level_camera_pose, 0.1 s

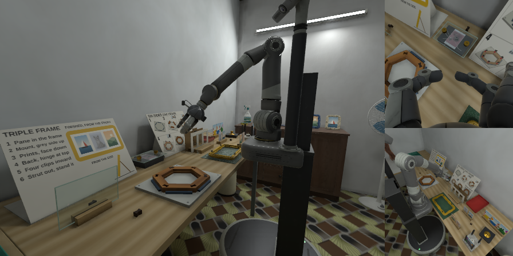R -61 183 986, -60 79 -12, -7 10 99, 25, tips 0 -25 158, 30 125 157, 0 23 160, -30 125 157. Base. Camera 361, 0 16 99, 100 0 0
R485546496440579488493510599025t500500500i500500500m500500500r500500500 B500500500

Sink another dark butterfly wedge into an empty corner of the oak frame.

R488541510443582494509513599025r500499500
